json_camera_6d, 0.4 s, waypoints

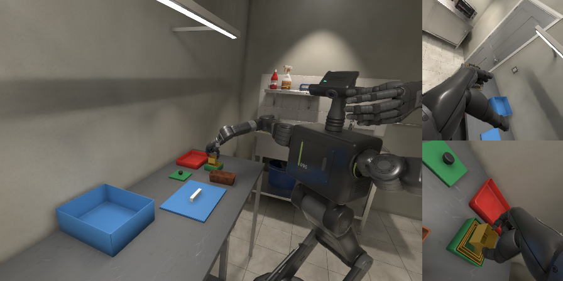R 13 106 1395, 10 81 57, -90 -17 40, 29, tips 15 16 124, 15 74 125, 6 45 63, -10 43 56, -22 42 51. L 323 -99 487, -85 -3 53, 50 -37 78, 96, tips 15 12 123, 21 -106 124, 4 -106 125, -13 -107 122, -28 -104 102. Base. Camera 618, 4 -95 -30
{"right": {"position": [0.013, 0.106, 1.395], "rotation": [-0.420, 0.557, -0.716, -0.901, -0.165, 0.400], "gripper": 0.029, "thumb": [0.015, 0.016, 0.124], "index": [0.015, 0.074, 0.125], "middle": [0.006, 0.045, 0.063], "ring": [-0.010, 0.043, 0.056], "little": [-0.022, 0.042, 0.051]}, "left": {"position": [0.323, -0.099, 0.487], "rotation": [-0.173, -0.927, -0.332, 0.502, -0.373, 0.780], "gripper": 0.096, "thumb": [0.015, 0.012, 0.123], "index": [0.021, -0.106, 0.124], "middle": [0.004, -0.106, 0.125], "ring": [-0.013, -0.107, 0.122], "little": [-0.028, -0.104, 0.102]}, "base": [0.000, 0.000, 0.000]}

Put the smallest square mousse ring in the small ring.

{"right": {"position": [0.021, 0.106, 1.404], "rotation": [-0.448, 0.552, -0.703, -0.887, -0.172, 0.429], "gripper": 0.014, "thumb": [0.016, 0.031, 0.122], "index": [0.017, 0.060, 0.123], "middle": [0.006, 0.044, 0.064], "ring": [-0.011, 0.042, 0.056], "little": [-0.021, 0.041, 0.051]}, "left": {"position": [0.323, -0.099, 0.487], "rotation": [-0.175, -0.927, -0.333, 0.500, -0.375, 0.780], "gripper": 0.096, "thumb": [0.015, 0.012, 0.123], "index": [0.021, -0.106, 0.124], "middle": [0.004, -0.106, 0.125], "ring": [-0.013, -0.107, 0.122], "little": [-0.028, -0.104, 0.102]}, "base": [0.000, 0.000, 0.000]}
